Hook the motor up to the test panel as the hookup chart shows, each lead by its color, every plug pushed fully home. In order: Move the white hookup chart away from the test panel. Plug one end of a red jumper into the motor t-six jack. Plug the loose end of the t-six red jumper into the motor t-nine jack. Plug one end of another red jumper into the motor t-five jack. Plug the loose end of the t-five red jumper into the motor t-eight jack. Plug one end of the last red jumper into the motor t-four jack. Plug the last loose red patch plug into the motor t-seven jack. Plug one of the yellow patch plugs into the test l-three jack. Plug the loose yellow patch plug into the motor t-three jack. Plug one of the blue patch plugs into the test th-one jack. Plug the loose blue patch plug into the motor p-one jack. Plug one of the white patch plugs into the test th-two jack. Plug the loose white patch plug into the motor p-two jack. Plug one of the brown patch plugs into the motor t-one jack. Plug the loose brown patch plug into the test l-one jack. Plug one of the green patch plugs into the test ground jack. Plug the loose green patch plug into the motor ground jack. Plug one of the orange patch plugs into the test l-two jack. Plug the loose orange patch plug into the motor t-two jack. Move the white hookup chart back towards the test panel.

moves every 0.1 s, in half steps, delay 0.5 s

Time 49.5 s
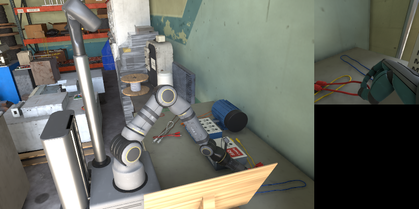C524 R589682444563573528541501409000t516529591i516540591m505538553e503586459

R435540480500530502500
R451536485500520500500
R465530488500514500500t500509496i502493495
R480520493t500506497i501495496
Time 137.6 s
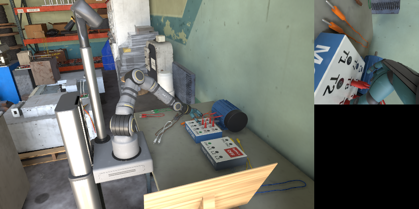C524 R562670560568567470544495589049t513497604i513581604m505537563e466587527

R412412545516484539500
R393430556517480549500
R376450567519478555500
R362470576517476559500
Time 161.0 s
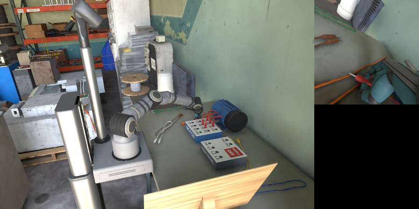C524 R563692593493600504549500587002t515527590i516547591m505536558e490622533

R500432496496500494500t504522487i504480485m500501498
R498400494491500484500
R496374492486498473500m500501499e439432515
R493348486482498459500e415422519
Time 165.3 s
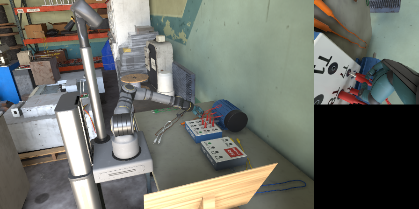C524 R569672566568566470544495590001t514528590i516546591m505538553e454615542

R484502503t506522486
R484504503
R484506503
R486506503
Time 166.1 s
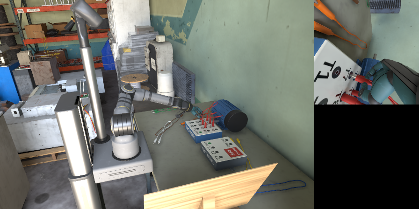C524 R567672567569566470544495589001t514528590i516546591m505538553e452615542

hold
R500506500
R500510500
R500516498
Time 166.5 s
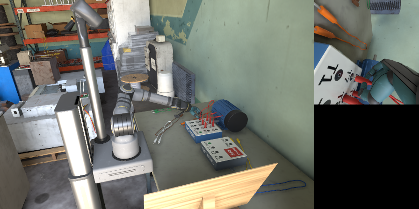C524 R566673567569566470544495589001t515528590i516546592m505538553e451615542

R500522498
R498526498
R498532498
R498534498
R500536498t503522486i505479483
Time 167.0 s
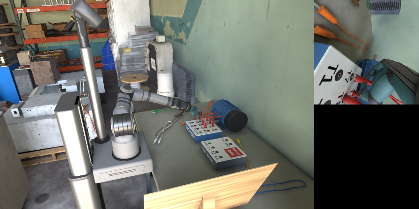C524 R566673567568566470544495589001t516528590i516546592m505538553e451616543

R500530498
hold
hold
R502514500
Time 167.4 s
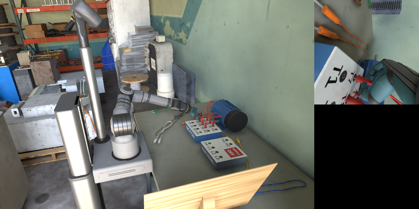C524 R565675567569566470545495589001t515528590i515547592m505538553e451619543

R502506500
R502504500
hold
hold
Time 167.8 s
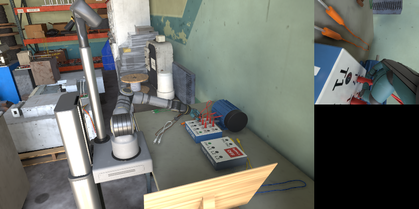C524 R565677567569566470545494589001t511530588i515548592m505538553e451621543

R502506500
hold
hold
R502504500t503511495i503487493
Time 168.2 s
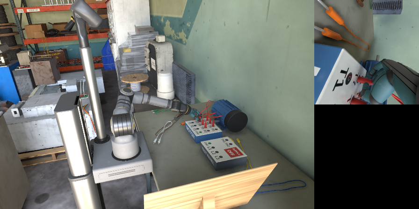C524 R565677567568567470545494589001t512530589i515548592m505538553e451620543

R502500500t499500500i500499500
Rt500499500i500501500
Rt500498500i500502500
Rt501498500i500502499
Rt501497500i500502500
R496496500t501491502i499510499m500499503
R490490503t501485501i499514499m500499506
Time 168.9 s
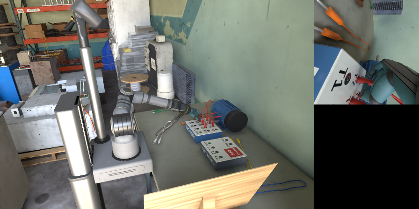C524 R565677567568566470544495589003t511528589i515549593m505538553e451619543

R478476509t500484503i498517499m500498506
R469460514t500484507i498517505m500500505e481442485
R459442516t500486512i499517512m500500504e477418475
R453430517t503489511i500513511e480400465
R449424521t500493507e485386453
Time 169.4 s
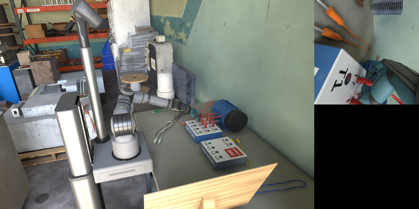C524 R565676567568567470544495590015t512519590i514558592m505537556e450619543

R451422523504500502500t500497502i500501502m500500501e501376440
R462420530510500505500
R478412535523502509500
R506400542537504514500
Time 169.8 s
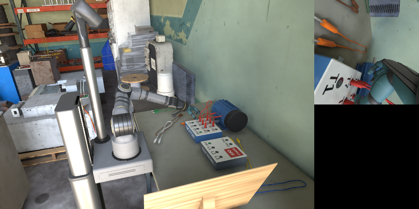C524 R559669570568567470544495590044t513501601i513580602m505536561e447609540

R535388546553506519500
R565376544565506522500
R586368535571506524500
R599370518569508524500
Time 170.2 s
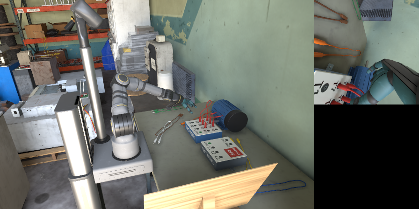C524 R553658574567569473545492589048t513498604i513581604m505536562e449591531

R606374504565510522500
R613386484559512521500
R618404465553514523500
R625432443548518527500
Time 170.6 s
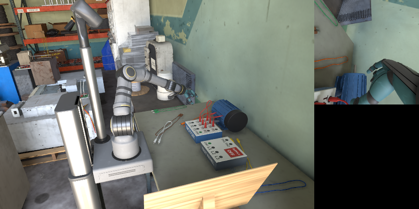C524 R559642582559581492549472582048t513498603i513581604m505536562e463579519

R634466422542522534500
R635500402536528536500e617562415
R630534391530530540500e608574422
R622562381526534541500e592578435
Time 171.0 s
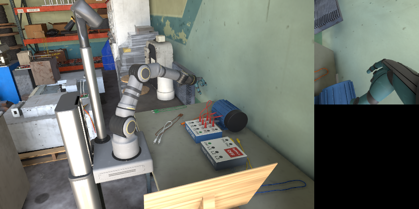C524 R574625583549586515558455568048t513498603i513581604m505536562e482576505

R607584378520534541500e577582444
R595600374518536539500e565582452
R581612375514536539500e554578459
R571620374514536539500e544574463
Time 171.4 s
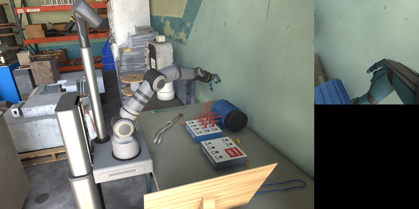C524 R593623571536589526574455550048t513498603i513581604m505536562e500584492

R557626375512536537500
R547630377512534537500
R537634382512534535500
R528634390510532533500
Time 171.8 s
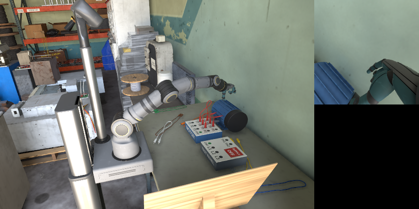C524 R608637553522593530590468531048t513498603i513581604m505536562e511596484

R519630407508528528500
R512618427507522522500
R507602452505514514500
R502582472502508508500
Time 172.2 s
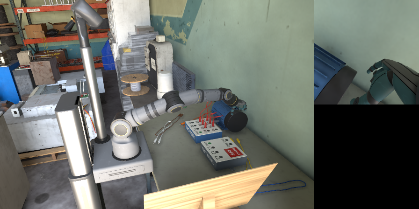C524 R616656535509594534598486513048t513498603i513581604m505536562e516607479

R501560486
R500540494
hold
hold
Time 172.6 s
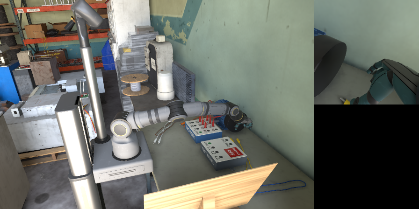C524 R618675522501593537600499500048t513498603i513581604m505536562e519617476

hold
hold
R500510502
R502520502
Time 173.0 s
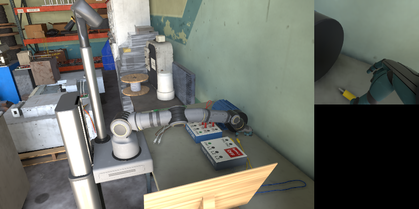C524 R618683521501593537600500498048t513498603i513581604m505536562e520622476

R502532504
R502538504
R502536502
R500530500
R492518500
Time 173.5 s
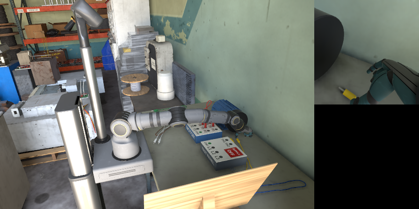C524 R618684521501593537600500498048t513498603i513581604m505536562e520623477

R480508501
R472502500
R468500498
R474500497
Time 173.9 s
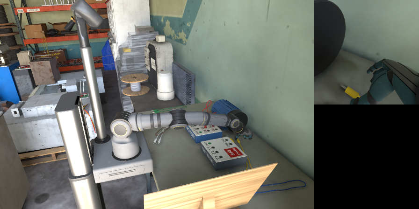C524 R619689522501593537600500498048t513498603i513581604m505536562e520627478

hold
hold
hold
hold
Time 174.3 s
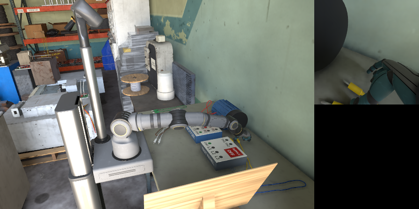C524 R616691522501593537600500498048t513498603i513581604m505536562e520623475

hold
R500500500t500503496i500494493
Rt500509490i500489487
Rt500512488i501489488
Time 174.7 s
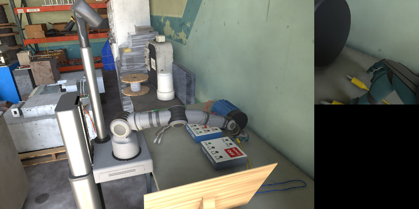C524 R614691522501593537600500498048t513498603i513581604m505536562e519620474

R500500500t500511490i501490493
Rt500510495i501490498
Rt501510498i500495500
Rt500505499i500495499
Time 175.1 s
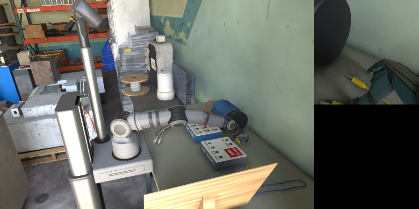C524 R614691522501593537600500498043t513500602i513576602m505536562e519620474

Ri500496500
hold
Ri500498500
Rt501503500
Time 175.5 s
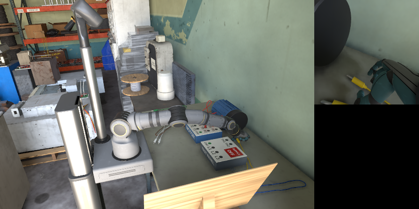C524 R614691522501593537600500498023t513514591i514563592m505536562e519620474

Rt500501500i500498499
Rt501505499i501493498m500500498
Rt500501500i500499500m500501500
R500500500t501505499i501497499m500500499
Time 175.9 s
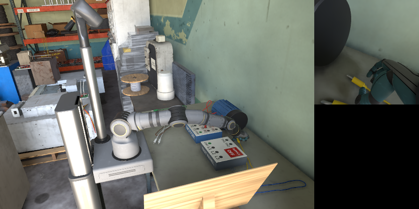C524 R614691522501593537600500498017t513518590i514558592m505536562e519620474

R500504500t500500501i499504501m500500501
R500508502m500500501
R500514502
R500518504t500499500
